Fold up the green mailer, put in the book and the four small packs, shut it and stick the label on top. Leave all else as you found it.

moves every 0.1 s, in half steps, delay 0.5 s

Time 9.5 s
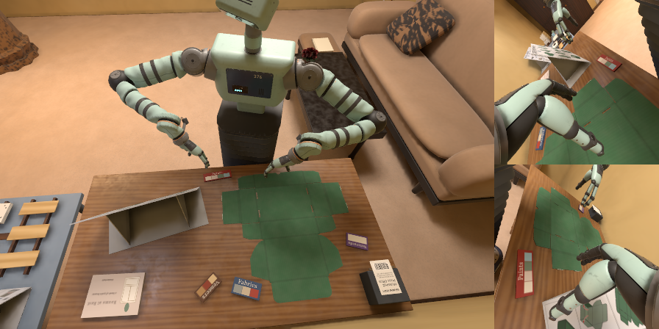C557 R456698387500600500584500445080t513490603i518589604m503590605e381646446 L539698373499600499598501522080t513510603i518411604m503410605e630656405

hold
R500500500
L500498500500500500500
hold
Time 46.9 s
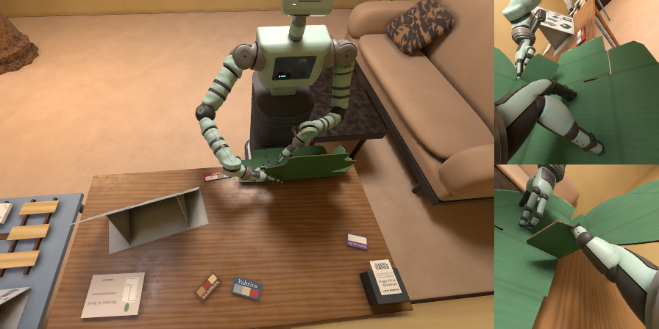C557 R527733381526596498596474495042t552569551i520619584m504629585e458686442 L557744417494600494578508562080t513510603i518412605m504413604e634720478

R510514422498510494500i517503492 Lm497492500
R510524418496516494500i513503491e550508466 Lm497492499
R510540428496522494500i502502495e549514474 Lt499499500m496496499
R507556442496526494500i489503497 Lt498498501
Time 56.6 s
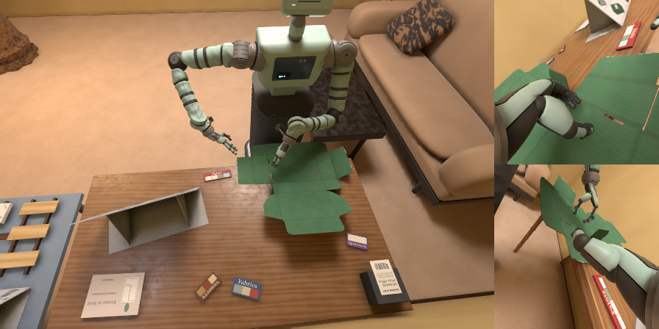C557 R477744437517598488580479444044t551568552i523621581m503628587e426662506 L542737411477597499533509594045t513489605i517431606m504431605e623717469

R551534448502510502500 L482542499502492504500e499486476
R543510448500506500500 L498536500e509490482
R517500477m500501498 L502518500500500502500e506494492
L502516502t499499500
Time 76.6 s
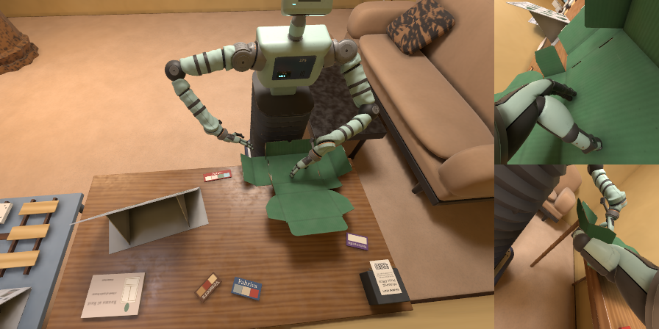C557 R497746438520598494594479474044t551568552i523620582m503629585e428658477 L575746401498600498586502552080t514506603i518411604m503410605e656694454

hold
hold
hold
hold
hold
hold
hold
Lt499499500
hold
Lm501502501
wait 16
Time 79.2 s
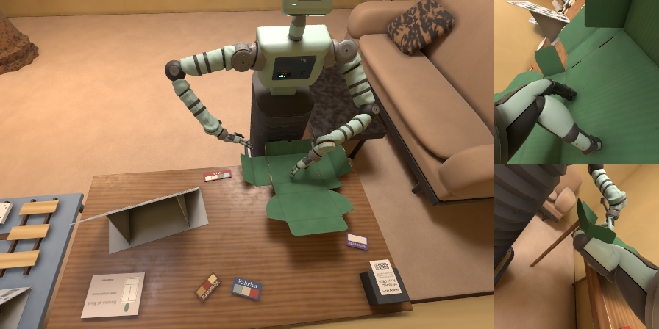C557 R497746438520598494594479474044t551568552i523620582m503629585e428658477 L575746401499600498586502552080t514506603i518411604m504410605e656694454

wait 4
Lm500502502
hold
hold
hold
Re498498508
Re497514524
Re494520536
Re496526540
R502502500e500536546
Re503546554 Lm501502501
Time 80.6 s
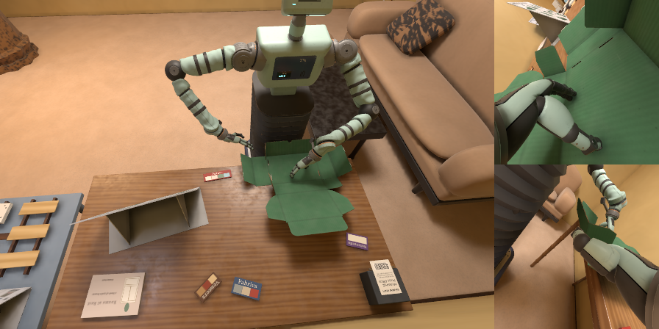C557 R497746438520598494594479474044t551568552i523620582m503629585e428658478 L575746401498600498586502552080t513506603i518411604m503410606e656694454

Re509554559
Re519566561
Re529576568
Re543586566
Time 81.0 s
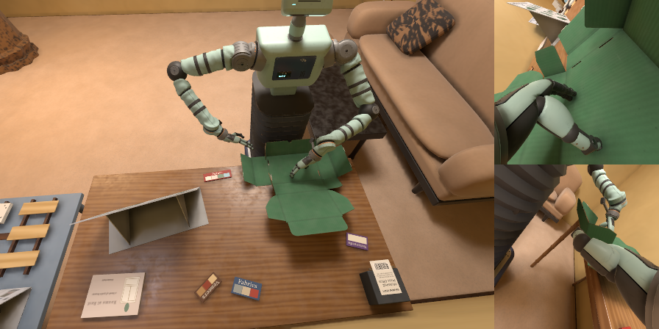C557 R497746438521598494594479474044t551568552i523620582m503629585e427666487 L575746401498600498586502552080t513506603i518411604m503410606e656694454

Re557590561
Re571592552
Re584590540
Re591584529
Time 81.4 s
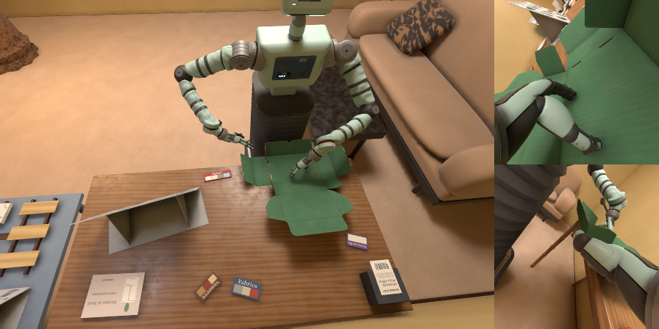C557 R497746438521598494594479474044t551568552i523620582m503629585e432682501 L575746401498600498586502552080t513506603i518411604m503410605e656694454

Re562552511
hold
hold
Lm500503500
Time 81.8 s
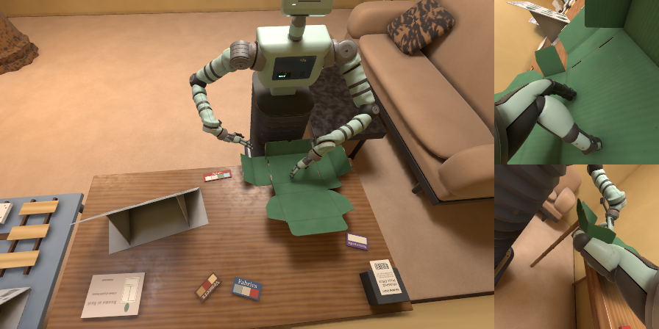C557 R496746438521598494594479474044t551568552i523620582m503629585e448702513 L575746401498600498586502552080t513506603i518411604m504410605e656694454

R502502500
hold
Lm501503501
R502508502500504500500 Lt499499500m501503502
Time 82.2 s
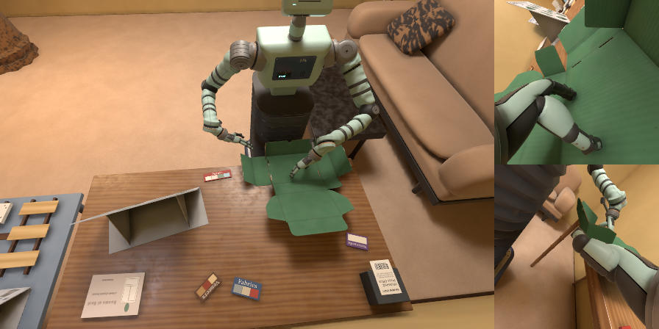C557 R497746438520598494594479474044t551568552i523620582m503629585e456709515 L575746401498600498586502552080t513506603i518411604m504410605e656694454

R501530510500516500500
R501550516500528500500e554518549
R503556518500534500500e565520553
R503556518500534502500e566514549
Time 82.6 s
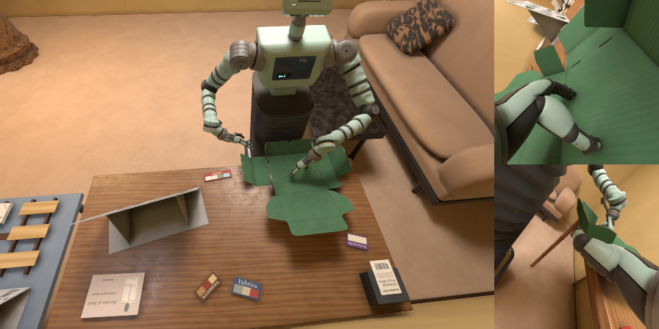C557 R497746438520598494594479474044t551568552i523620582m503629585e456709515 L575746401499600499586501552080t513506603i518411604m503410604e655694454

R505554512500534502500e568514541
R516544497500532500500e567516523 Lm501504502
R538526466500528500500e554522495
R547510448500522502500e525518475
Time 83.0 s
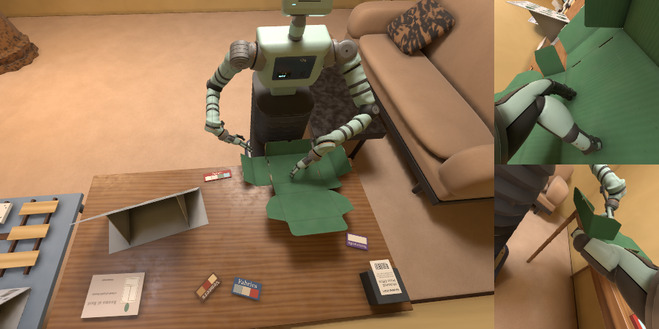C557 R497755441519598491588479457044t551568552i523620582m503629585e466713524 L575746401499600499586502552080t513506603i518411604m503410605e656694454

R528504465500512502500e503508484
hold
hold
hold
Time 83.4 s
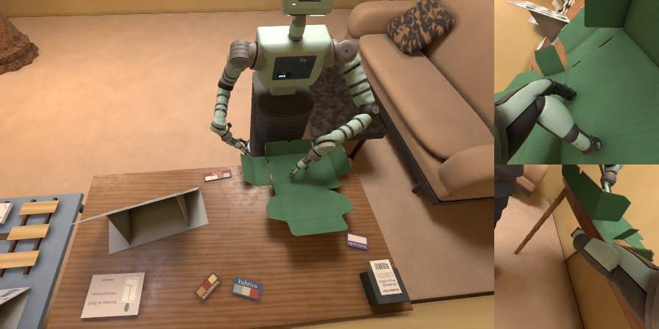C557 R501764439517598487575479437044t551568552i523620582m503629585e481717528 L575746401499600498586502552080t513505603i518411604m503410605e655694454

R500502500
hold
R502498500
R502472496 Lm500504502
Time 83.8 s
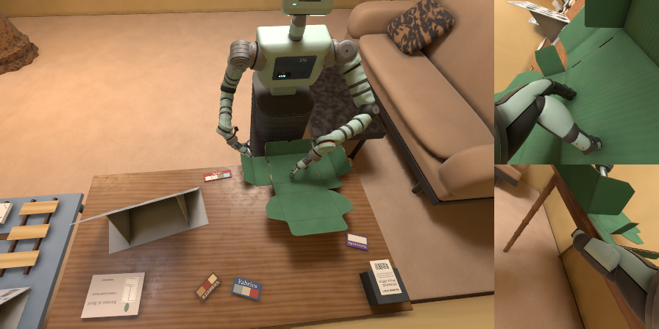C557 R505764434515598486571479433044t551568552i523620582m503629585e481718525 L575746401498600498586502552080t513506603i518411604m504410605e656694454

R504446490500496500500
R505442478500484500500
R504446466500474500500m501501499e443498441
R508454458500470498500i499503497e444498425
R514462459500468498500i498505494 Lm501505501
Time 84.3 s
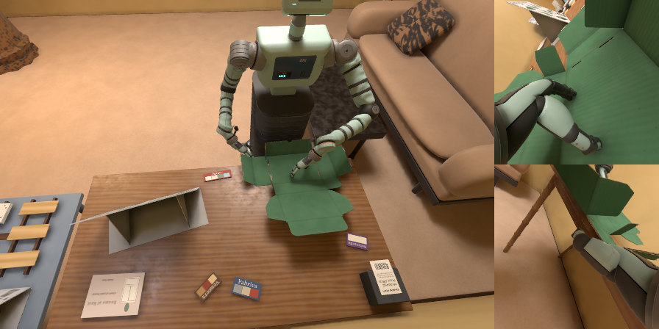C557 R505761434515598486571479433044t551568552i523620582m503629586e480718525 L575746401498600498586502552080t513506603i518411604m504410605e656694454

R522468461500466498500i498506492
R530472461500466498500i499508490 Lm502505501
R538480464500466500500i501508489
R535488472500470500500i504506492
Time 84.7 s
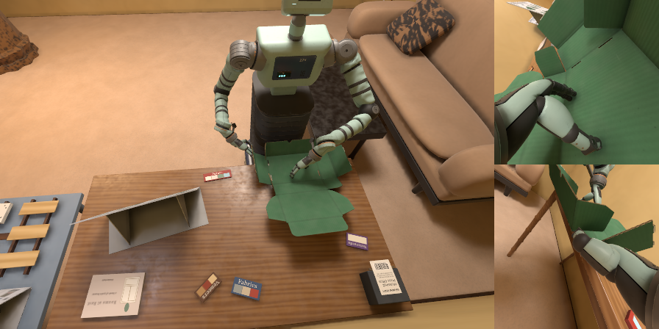C557 R506749427517598489582480446043t551568552i523619583m504629585e469717514 L575746401498600498586502552080t513505602i518411604m503410606e656694454

R498504506500492498500i506502496e496498498 Lt500499500
R456520542498516500500i506497503
R445530563498524500500i505491511m499500500 Lm501504502
R448534574500522500500i502489513
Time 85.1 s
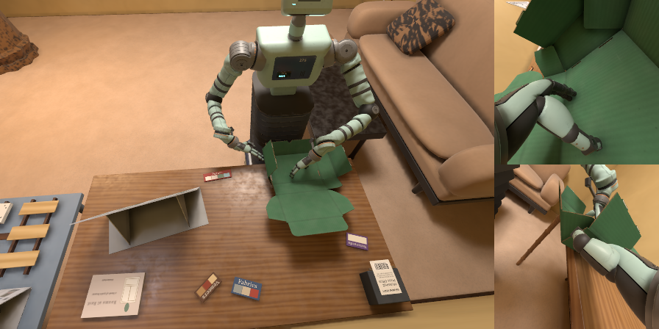C557 R513743418520598494594480472046t551568552i521624576m504629585e462716495 L575746401499600498585502552080t513506602i518411604m503410605e656694454

R448520573500518500500i498491510e503480596
R445500567500512500500i496498502e496472586
R439486563502510502500i496504496e486462575
R439480557502508502500i498506494
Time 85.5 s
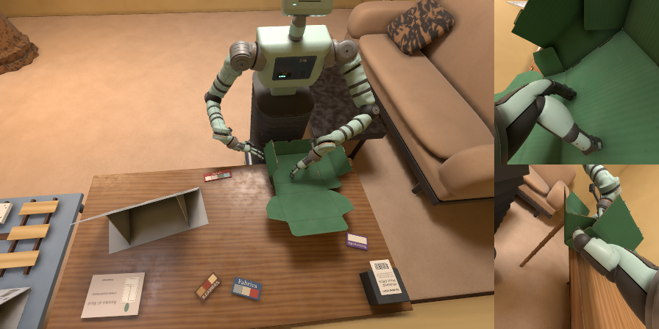C557 R506746426520598492591479465045t551568552i526622579m504629585e462715505 L575746401499600498585502552080t514506602i518411604m504410605e656694454

R462488534
hold
hold
hold
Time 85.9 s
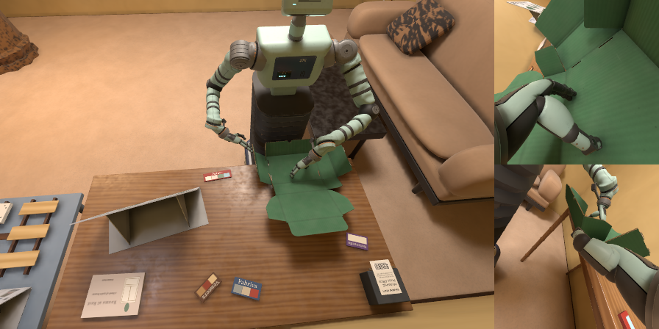C557 R494746441519598490587479455042t551568552i523616586m503629585e461709525 L575746401498600498585502552080t514505602i518411604m503410605e656694454

hold
R500502502 Lm501505501
hold
hold
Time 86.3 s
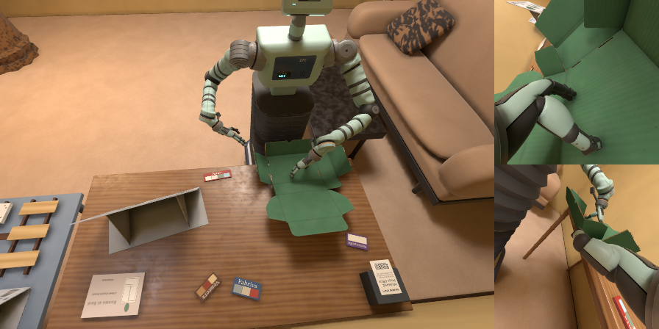C557 R489744445518598490586479454044t551568552i523620582m503629585e460706530 L575746401498600498585502552080t513506602i518411604m503410605e656694454

hold
Lm502506502
hold
hold
hold
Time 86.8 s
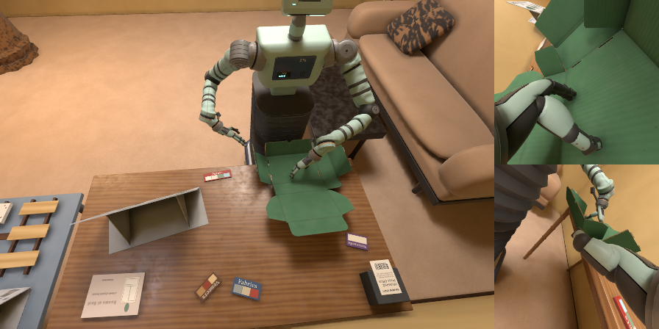C557 R489744445518598490586479454044t551568552i523620582m503629585e460705530 L575746401499600498585502552080t514506602i518411604m503410605e655694454

hold
hold
hold
hold
hold
hold
hold
hold
hold
hold
hold
hold
hold
hold
hold
Lm501507502
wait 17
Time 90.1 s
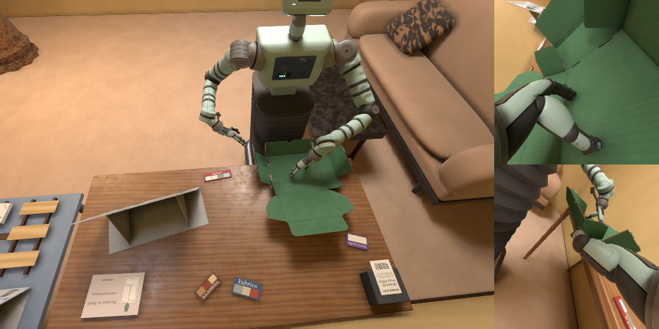C557 R489744445518598490586479454044t551568552i523620582m503629585e460706530 L575746401498600498585502552080t514506602i518411604m504410605e656694454

hold
Lm502507502
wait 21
Lt501500500
hold
hold
Lm501507502
hold
hold
hold
hold
hold
hold
hold
hold
hold
Lt500499500
hold
hold
hold
hold
hold
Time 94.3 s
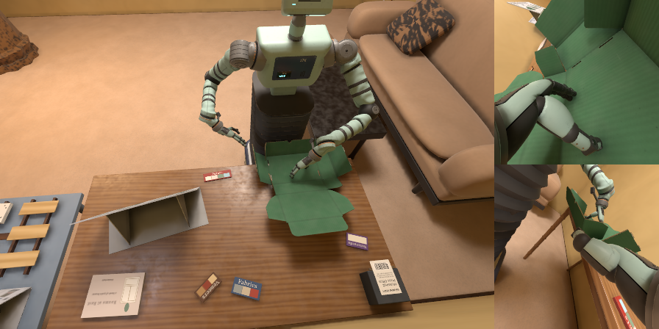C557 R489744445518598490586479454044t551568552i523620582m503629585e460706530 L575746401498600498586502552080t514506602i518411604m503410605e656694454

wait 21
Lm501506501
hold
hold
hold
hold
hold
hold
hold
hold
Lm502507502
hold
hold
hold
hold
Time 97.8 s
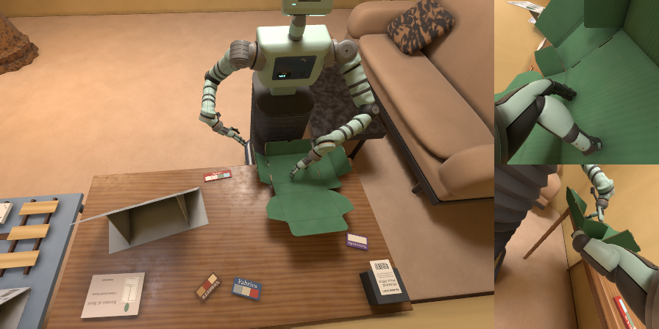C557 R489744445518598490586479454044t551568552i523620582m503629585e460706530 L575746401499600498586502552080t514506602i518411604m503410605e655694454

Lm501507503
hold
hold
hold
hold
Lt500500501
Lm501506501
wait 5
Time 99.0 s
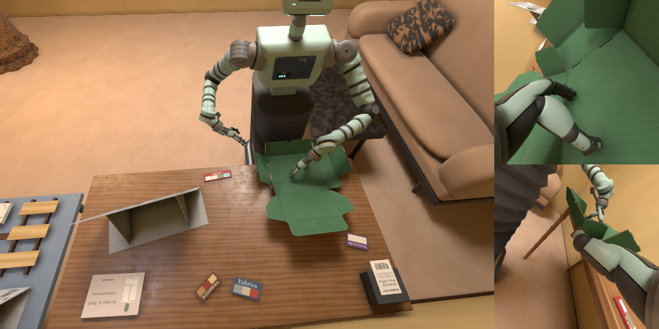C557 R489744445518598490586479454044t551568552i523620582m503629585e460705530 L575746401498600498585503552080t514506603i518411604m503411606e656694454

hold
hold
Lm502505501
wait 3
R503468472500502500500t510490512i496471520m500459520
R505434444500504502500t512473530i495467523m500462520
R505426436t497451545i496479515m500470513e446486429
R505426436502502500500t463436542i498489506m500490503e448482421
R505424436502504500500t451446525m500496501e448474417
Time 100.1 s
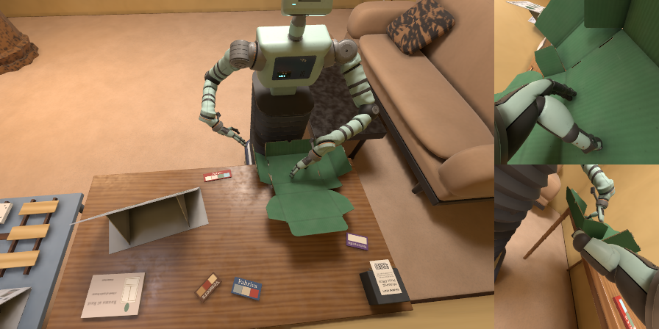C557 R489744445518598490586479454044t551568552i523620582m503629585e460706530 L575746401499600499585502552080t514506603i518411604m503411605e655694454

R505424438500504502500t462467506m500498500e452468415
R507424438500504502500t484484498e458464414 Lm501505502
R513426439500506502500t492493498e464460412
R535438446504512506500e472458410
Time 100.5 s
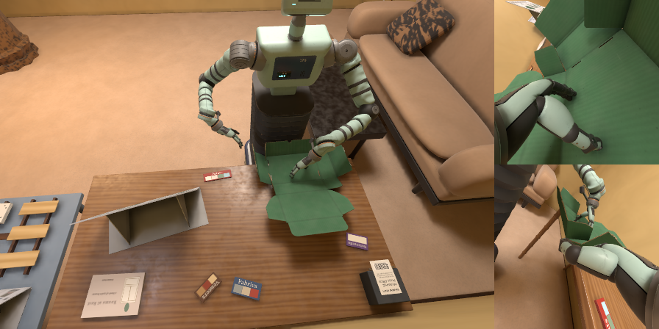C557 R490731434517598491586480452045t560535589i518593603m503593605e449703515 L575746401499600499585502552080t514506603i518411604m504411605e655694454

R560454455508520508500e483460405 Lm501504502
R576474470509528510500e495466408
R585492484511530513500e507474406
R589498490511530513500e521478399
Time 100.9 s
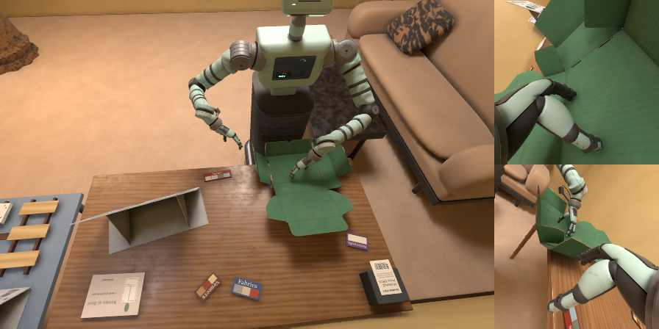C557 R491713419515598492584483449080t517491604i518589604m503590605e439695495 L575746401499600498585502552080t514506603i518411604m504411605e655694454

R589502490511530511500e535482394
R588506496511530511500e549488394
R588512506509532510500e563496401
R585522524506532506500e566506421
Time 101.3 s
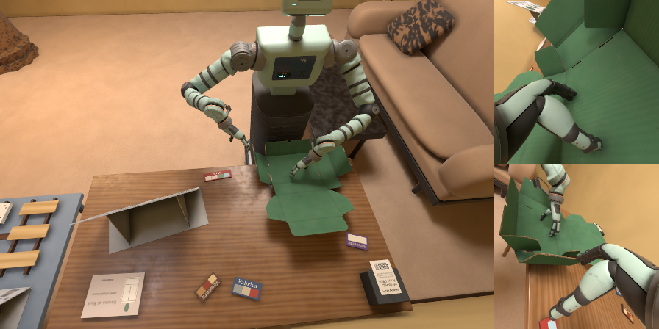C557 R504704411506600497576493435080t513489603i518589604m503590605e438688474 L575746401499600498586502552080t514506603i518411604m503411605e656694454

R582532544502530502500e567518441
R575538556500530500500e570528455
R569542562498530498500e576536468
R567544563498528498500e581540476
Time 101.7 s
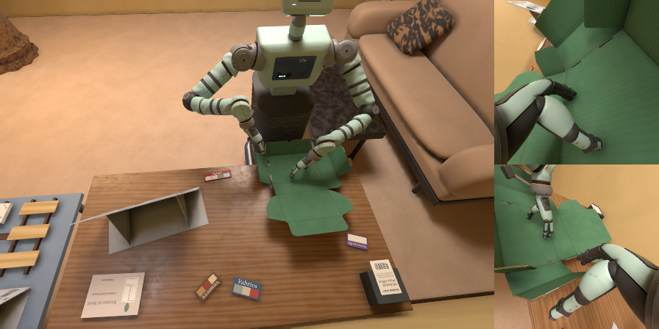C557 R525705410496600507555508417080t513489603i518589604m503590605e449686452 L575746401499600498586502552080t514506603i518411604m504411605e656694454

R567546561498528498500e587542484
R563552557498526498500e586546500
R554562551498524498500e571548516 Lm501504501
R532578532500516500500e533530520
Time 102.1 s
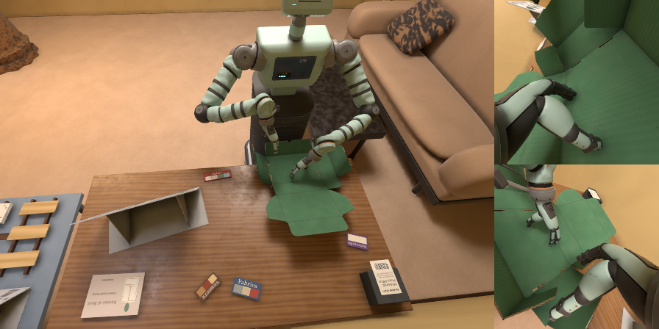C557 R540712419496600508537509407080t513489603i518589604m503590605e465693442 L575746401499600498586502552080t514506603i518411604m504410605e656694454

R511590511e497508510
R502582494502500498500e484492499
R501562482506500498500e487486489
R502530470518500501500
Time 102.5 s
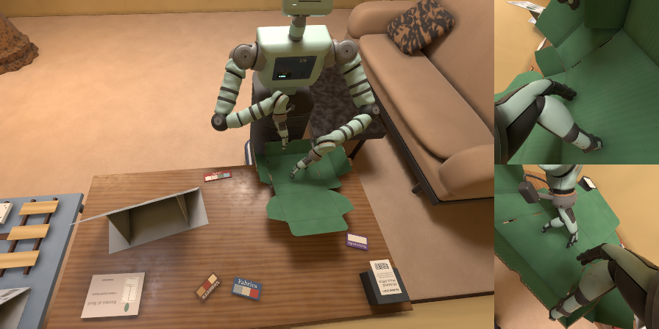C557 R554723433499600506517506402080t513489603i518589604m503590605e483704443 L575746401499600498586502552080t514505603i518411604m504410605e656694454

R504502460530500504500
R504494458534500504500
R504498462536500504500t501503501
R501508474536500504500t501504502
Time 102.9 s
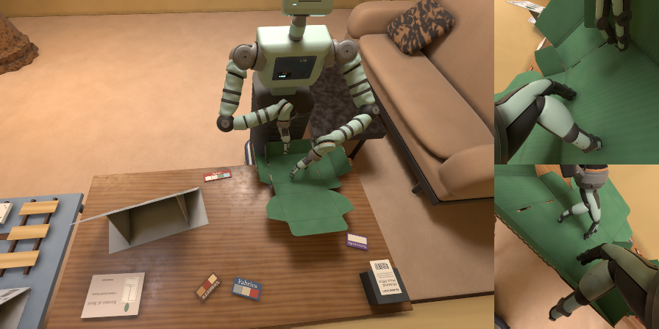C557 R558740434498600507512507401080t513489603i518589604m503590605e482704443 L575746401499600499586502552080t514505603i518411604m504410605e655694454

R501518486532500502500t501505502
R500518494520500501500
R498518502t501506502
Rt501506502m501504501 Lm502505502
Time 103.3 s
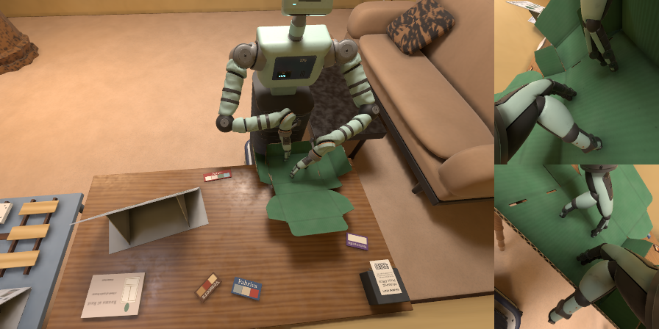C557 R559741427495595532511532406080t512486602i518589604m503590605e483698437 L575746401499600499586502552080t514505603i518411604m503410605e655694454

R498518504508500500500i500501500 Lt501500500
Rm501505501
Rt500504501m501506501
hold
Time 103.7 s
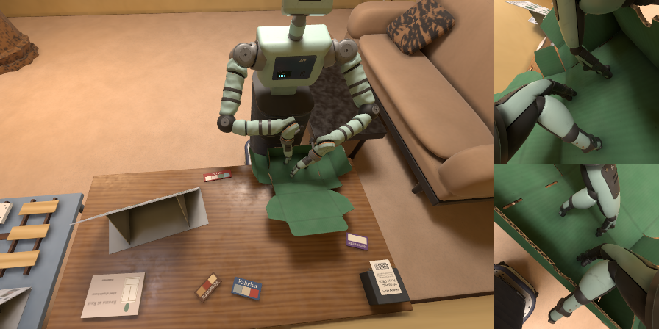C557 R559740425494590544511544411080t513487603i517589604m503587604e485696435 L575746401499600499586502552080t513505603i518411604m503410605e655694454

Rt500504501i501502499m502507501 L502512504
Rm502508502 L504478504
Rm502509502 L506436502m502506501
Rm502510501 L522416499500500500500t499504500m500500499
Rt500502500i500502499m502512500 L542424500500500502500m499497498
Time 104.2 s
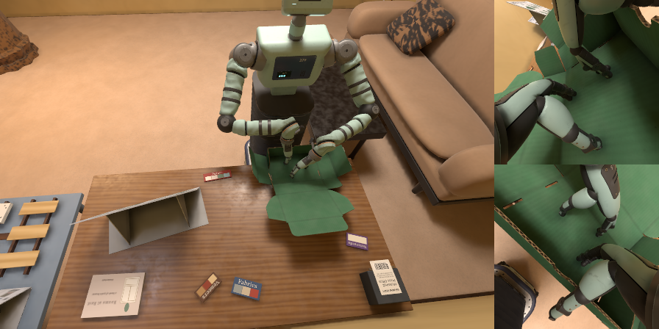C557 R559741425494590543511544411080t513491604i518588605m503586604e485696435 L575746401499600498585502552080t513505603i518411604m503410605e655694454

Rm502513499 L566450499498498506500t499504500m499496499
R498520508510500501500t500501500m502513499 L588474494498496508500
Rm502514499 L598484495498498508500t500502500
Rm502515499 L598488495496498506500
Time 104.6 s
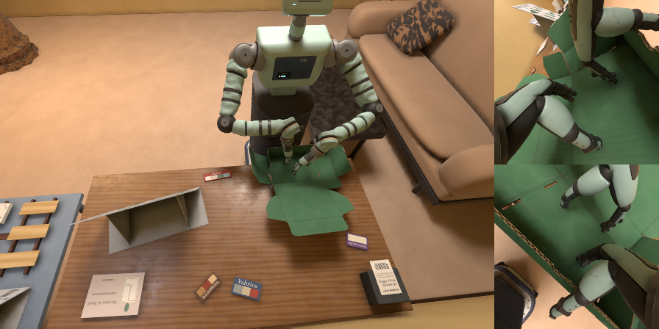C557 R559740424494590543511543410080t513491603i518587605m503585606e485696435 L578734401499600499585501552080t514506603i518411604m505415606e660688452

Rt500500499m502516498 L596490495496496506500
Rt500501500 L596490495496496508500
Rt500502500m502517497 L598490495496496508500
L596494493496496508500
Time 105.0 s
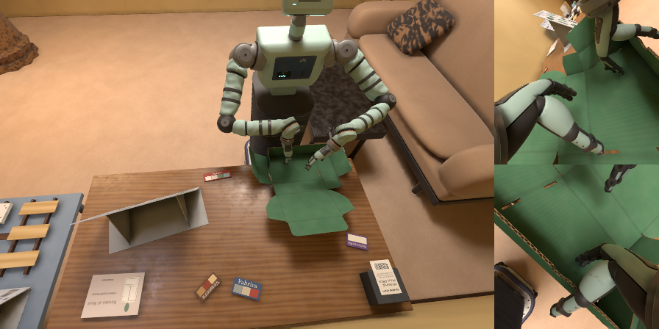C557 R559740424494590543510543410080t513492603i518585605m503586606e485696435 L596726400494600496584507553080t513510603i518411604m504411605e674680460

Rm502518496 L593510491496498506500
Rm502518496 L589530486496500506500
Rm502519496 L581550484496502506500
Rm502519496 L575564484496504506500
